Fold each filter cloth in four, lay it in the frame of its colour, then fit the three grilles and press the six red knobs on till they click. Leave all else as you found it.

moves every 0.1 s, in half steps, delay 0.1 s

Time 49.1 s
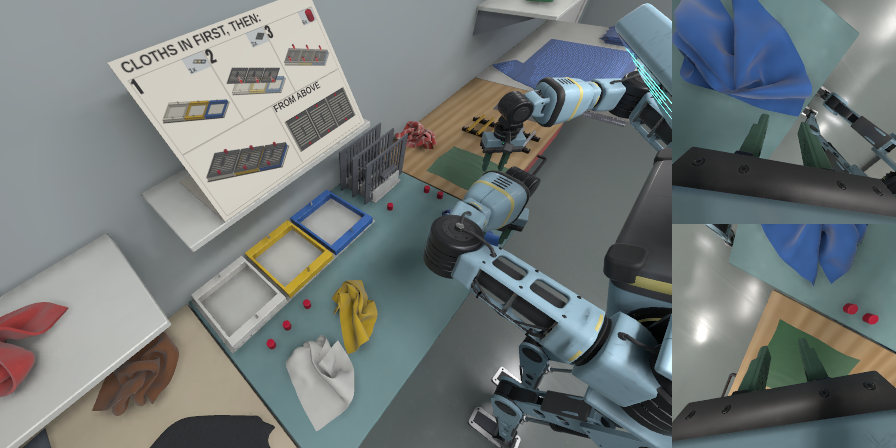C549 R614671448500600500400500507040e691613447 L600689389500600500590500456042e545622337

L501532502
L500530500
L500524500
L500516500
hold
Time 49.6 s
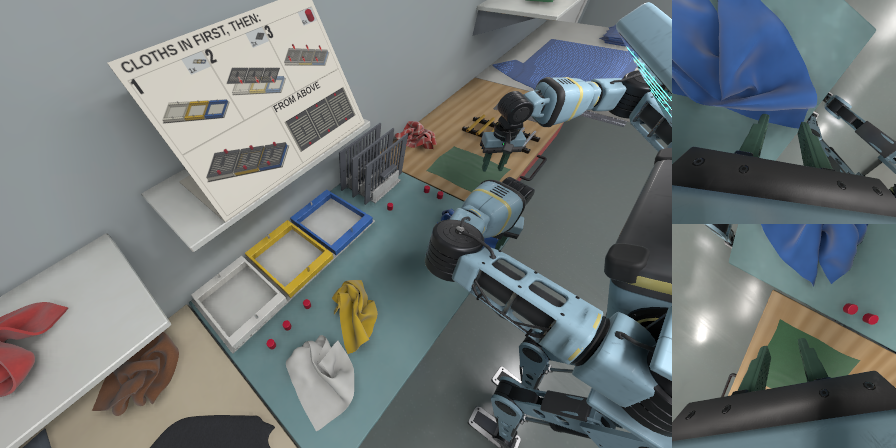C549 R614671448500600500400500507040e691613447 L600698390500600500590500456042e546626337

L500502500
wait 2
L500502500
L500504500
L500506500
L500506500
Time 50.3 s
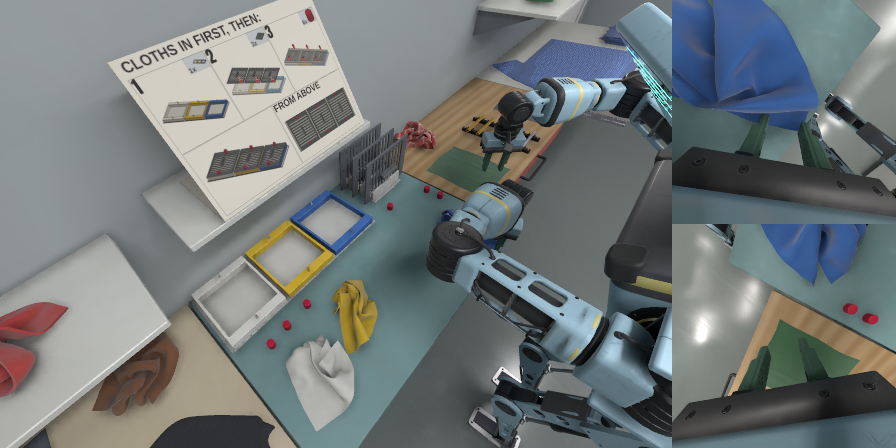C549 R614671448500600500400500507040e691613447 L600700390500600500590500456042e546627337

L500506500
L500504500
L500504500
L500506500
L500506500
